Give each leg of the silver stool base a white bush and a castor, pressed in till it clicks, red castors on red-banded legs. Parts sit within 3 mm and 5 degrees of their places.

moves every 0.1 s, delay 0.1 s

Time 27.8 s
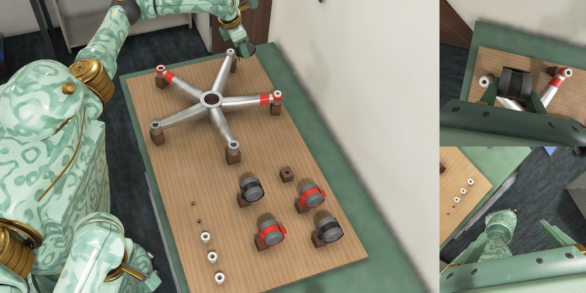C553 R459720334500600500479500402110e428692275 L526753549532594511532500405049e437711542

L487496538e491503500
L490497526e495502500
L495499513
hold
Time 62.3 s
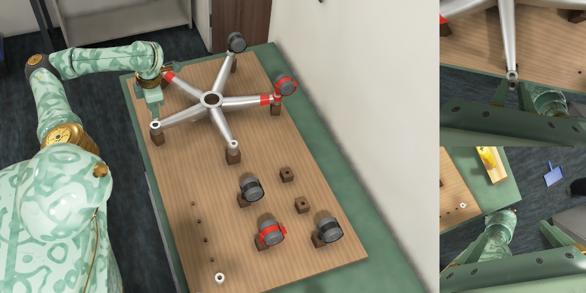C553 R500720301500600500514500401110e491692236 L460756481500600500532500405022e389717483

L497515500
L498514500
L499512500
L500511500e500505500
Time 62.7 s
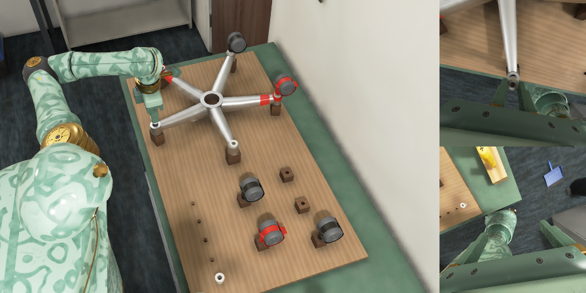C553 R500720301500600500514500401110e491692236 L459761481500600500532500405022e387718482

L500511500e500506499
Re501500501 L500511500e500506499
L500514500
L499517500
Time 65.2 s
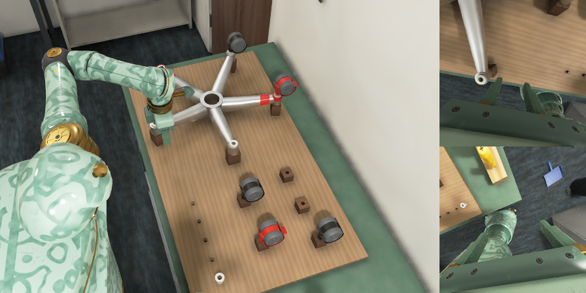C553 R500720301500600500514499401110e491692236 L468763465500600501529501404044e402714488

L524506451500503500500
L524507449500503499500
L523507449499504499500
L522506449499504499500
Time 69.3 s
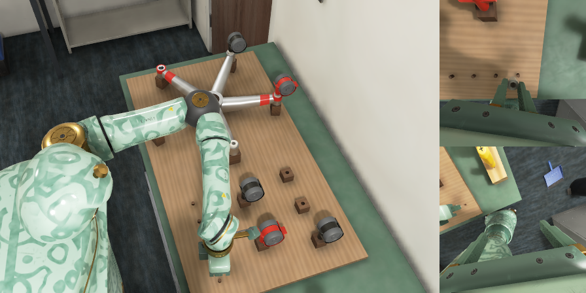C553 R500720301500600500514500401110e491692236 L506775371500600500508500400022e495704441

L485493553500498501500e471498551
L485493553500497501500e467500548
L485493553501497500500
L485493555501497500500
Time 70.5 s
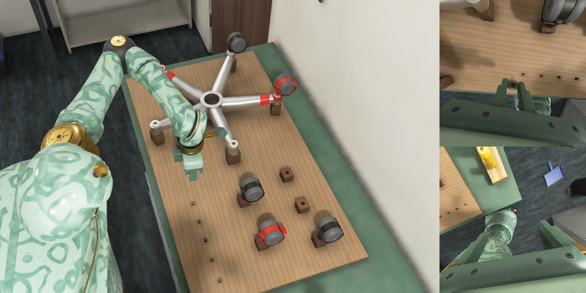C553 R500720301500600500514500401110e491692236 L488765436500600499518499402022e439705489

L485493554500497500500
L486493555500497501500
L486493555
L486493554501498501500
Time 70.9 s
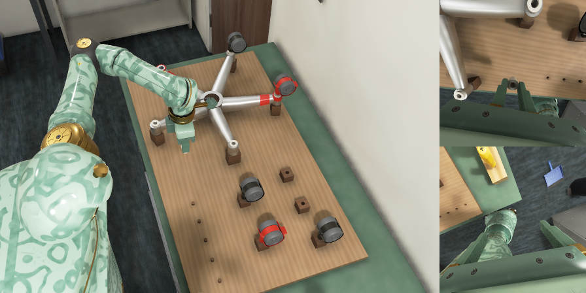C553 R500720301500600500514500401110e491692236 L482762458500600499522499402022e417710491

L486493554501497500500
L486494555501497500500
L485495556501497500500e481508496
L485495555e486507497
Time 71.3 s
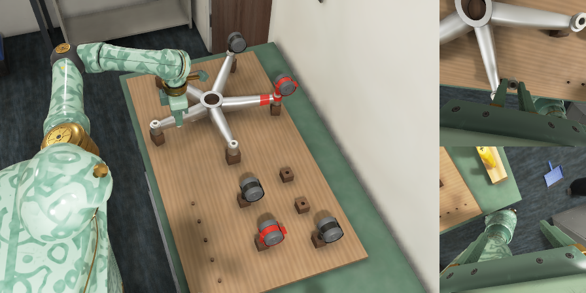C553 R500720301500600500514500401110e491692236 L476760481500600499525499403022e404713489

Re501500499 L486496554501498501500e492506498
L486496556501497500500e496503499
L485497556501497500500e500501500
L485498555501497500500e503501500
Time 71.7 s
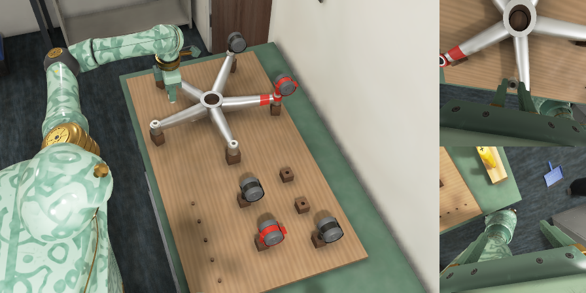C553 R500720301500600500514500401110e491693236 L470758503500600499528499404022e400715488

L486497555
L486496555501498501500
L486496554
L487497550
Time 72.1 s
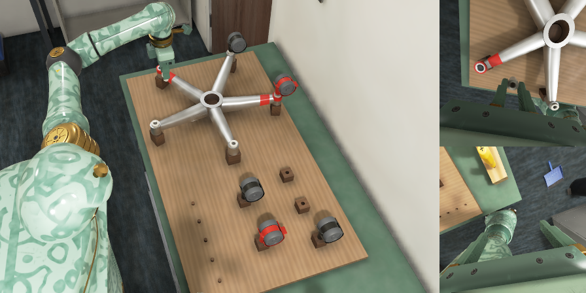C553 R500720301500600500514500401110e491693236 L464757526500600499531499405022e403714489

L489498540
L492498528
L497498514
hold
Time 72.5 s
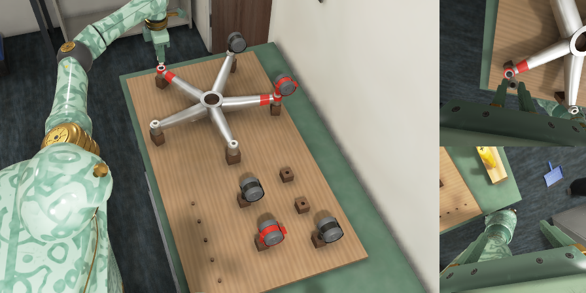C553 R500720301500600500514500401110e491693236 L459756542500600499532499405022e410711490

hold
hold
L498506500
L497512500
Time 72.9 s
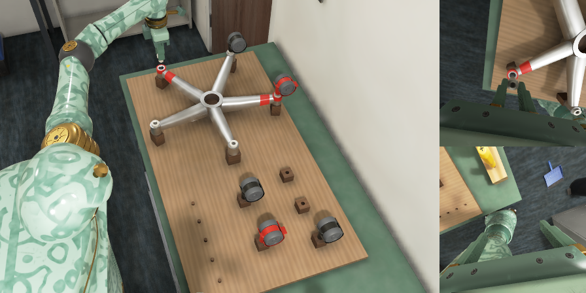C553 R500720301500600500514500401110e491693236 L459756543500600500532500405022e411711490

L498515500
L499513499
L500511499
L500509500
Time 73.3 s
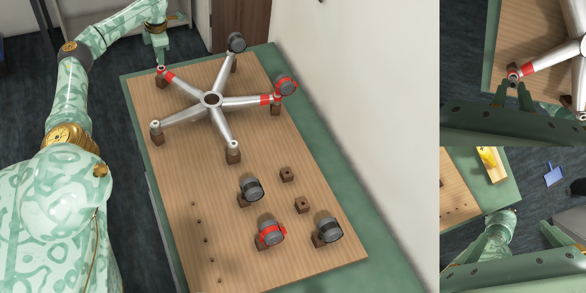C553 R500720301500600500514500401110e491693236 L458761543499600500532500405022e410712490

L500509500
L500509500
L499512500
L499513500
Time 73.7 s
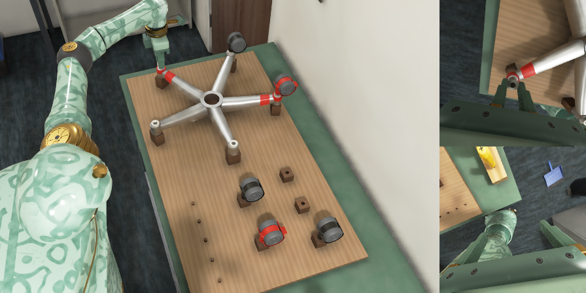C553 R500720301500600500514500401110e491693236 L459765543500600500532500405022e410712490

L499515500
L499516501
L499517501
L499517501
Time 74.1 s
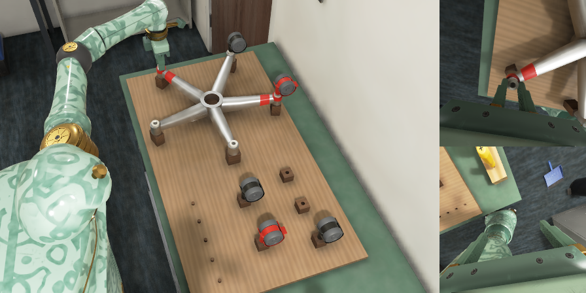C553 R500720301500600500514500401110e491693236 L459767543500600500532500405022e410712490

hold
hold
hold
L499507500
L499501501499500500522
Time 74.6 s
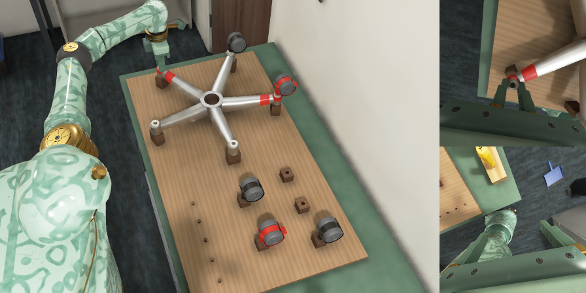C553 R500720301500600500514500401110e491693236 L459768543500600501532501405022e410712490

L499499500
hold
hold
L500497500500500500529
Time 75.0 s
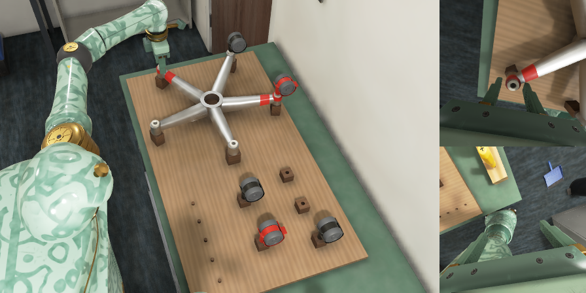C553 R500720301500600500514500401110e491693236 L459768543500600500532500405044e409712490

L501489499
L503480494
Re501500500 L508480483e493505499
L513487472500500499500
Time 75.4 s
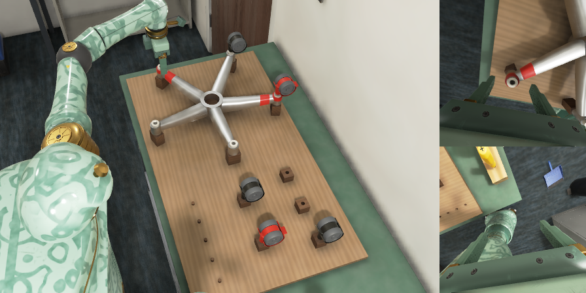C553 R500720302500600500514500401110e491693236 L459765543500600500532500405073e409712490

L519495460501500498500
L523499452501500497500
L525500447501500497500
Re501500500 L526500448500500497500e496503499
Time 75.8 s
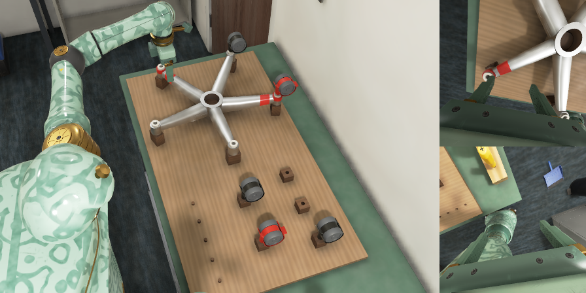C553 R500720302500600499514499401110e491693236 L465761530502600501532501405073e404714489

L527501448500500496500e500503499
L527501447500500496500e504500501
L525501446500500496500e507497502
L526501446500500496500e512496503
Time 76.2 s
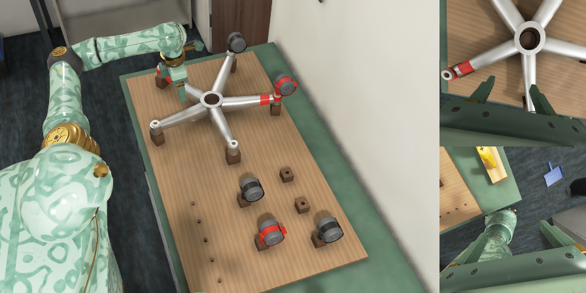C553 R500720301500600500514500401110e491693236 L478761506507600503532501405073e403715488

L527501446500500496500
L526501447500500496500
L526500447500500496500
L526500447501500496500
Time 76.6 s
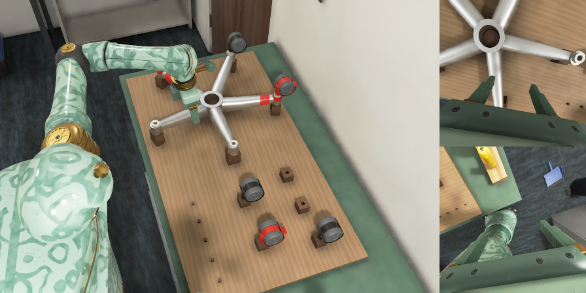C553 R500720301500600499514499401110e491693236 L488761485513599505532501405073e410712490

L526500447501501496500
L526501447500501496500
L525501447500500496500e546485497
L526500447501500496500
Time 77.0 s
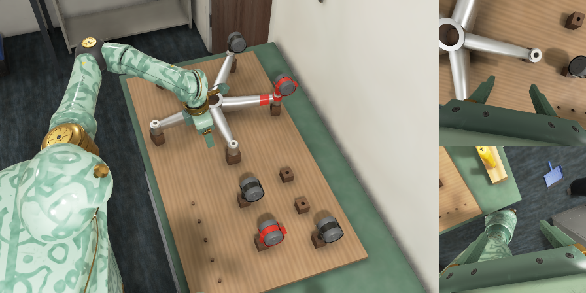C553 R500720301500600499514499401110e491693236 L498761466517598507532501405073e424709491

L526499447501500496500
L525501448500500496500
L526500448500500496500
L526500449501501496500
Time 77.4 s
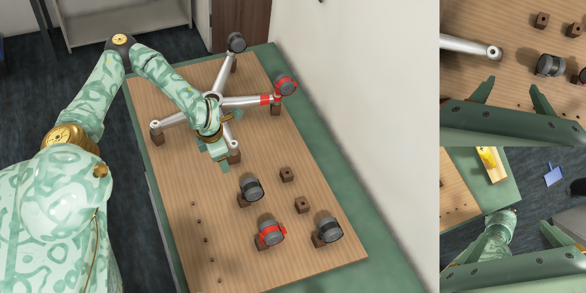C553 R500720301500600499514499401110e491693236 L510762441523597508533500405073e446702487

L526500447501501496500
L526500448501500496500
L526499448501500496500
L526500448500500496500
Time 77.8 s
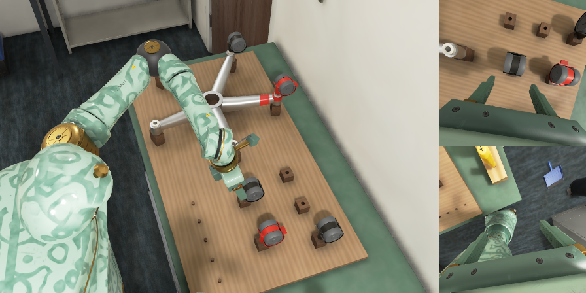C553 R500720301500600499514499401110e491693236 L521762420527596510532501405073e468698475

L526500448500500497500
L524501451
L519502461
L513502473
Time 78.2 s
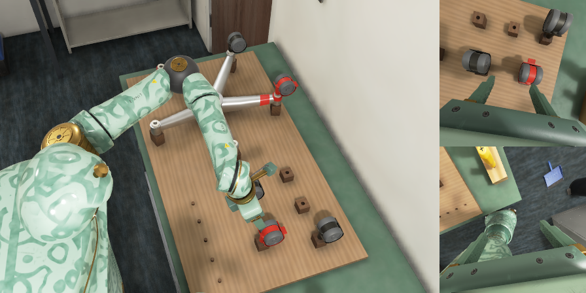C553 R500720301500600499514499401110e491693236 L532762399530595511533500405073e485696457

L506501487
L502500496
hold
hold
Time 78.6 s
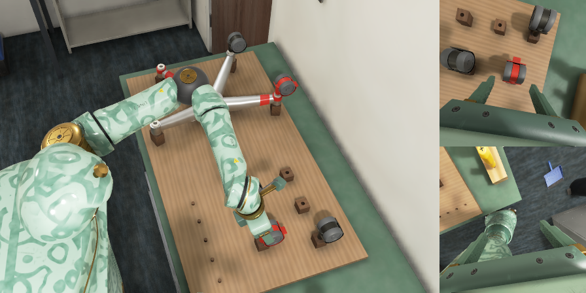C553 R500720301500600500514500401110e491693236 L535763392530595511532500405073e489696451

L503511501
L507522502
L508527502
L507524502
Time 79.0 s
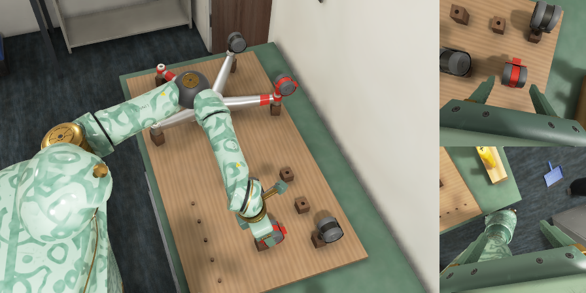C553 R500720301500600500514500401110e491693236 L537768392530595510532500405073e490699450

L506520502
L505516502
L503510501
L501505500
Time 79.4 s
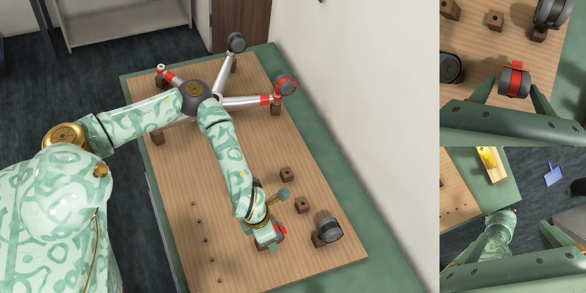C553 R500720301500600500514500401110e491693236 L540777393530595510532500405073e491706450

hold
hold
L500499500500501500460
L500499500500501500460
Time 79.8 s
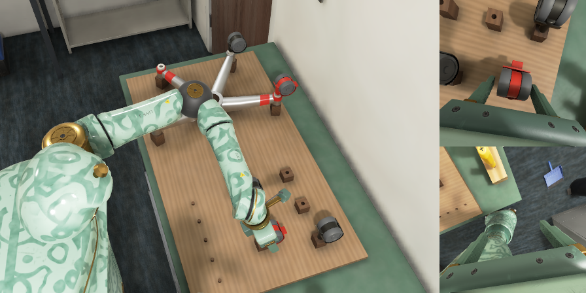C553 R500720301500600500514500401110e491693236 L540778393531595510532500405072e491707449

L500499500500500500460
L499500500500499500490
L499498500500500500490
L499488501500500500490
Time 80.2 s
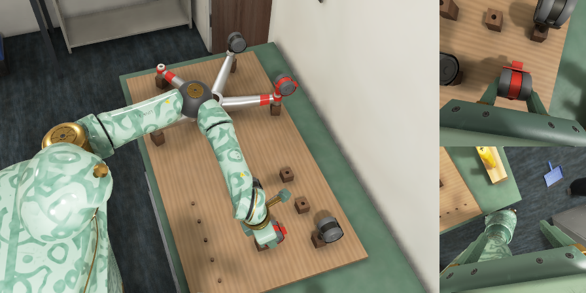C553 R500720301500600500514500401110e491693236 L540778393531595510532500405049e491707449

L499476502
L496468507
L491466516
L485469529
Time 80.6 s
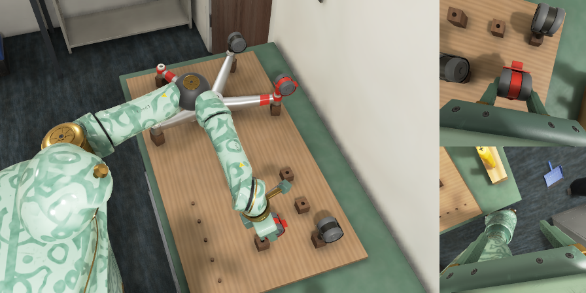C553 R500720301500600500514500401110e491693236 L540770394531595510532500405049e490702451

L480473539
L477476545
L476478547
L475484548
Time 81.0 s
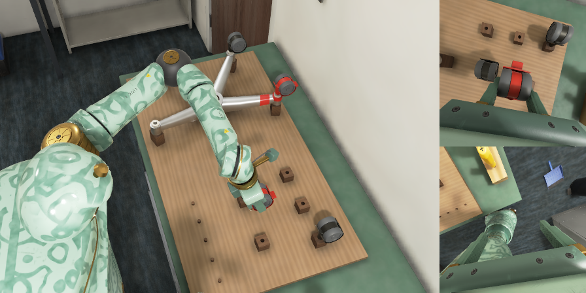C553 R500720301500600500514500401110e491693236 L531757411531594510532499405049e479695465

L474489550
L474495550
L474498551501500500500
L474499551
